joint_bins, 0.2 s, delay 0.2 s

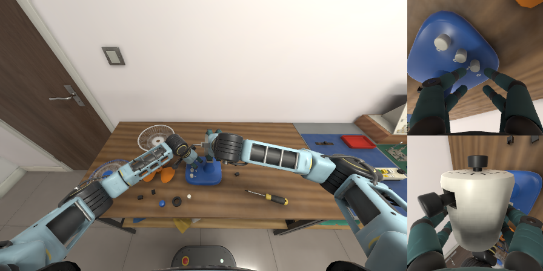R joints 61 33 -76 121 -151 86 79, 498 -36 235, 65 13 -75, -76 1 -65, 81, tips 19 -46 131, 19 52 131, -19 51 132, -19 -46 132. L joints 40 23 -58 85 44 -69 -88, 529 47 61, 26 -27 -93, 72 69 0, 29, tips 19 22 131, 19 -23 131, -19 -22 131, -19 22 131. Torso joints 782. Base. Head 0 47. Camera 135 0 681, 68 0 -73, 0 -100 0

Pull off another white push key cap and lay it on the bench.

128 128 128 128 128 128 128 151 128 128 128 128 128 128 128 128 128 128 128 128 128 128 128 128 128 128 128 66 128 128 128 128 128 128 128 128 128 128 128 128 128 128 128 128 128 128
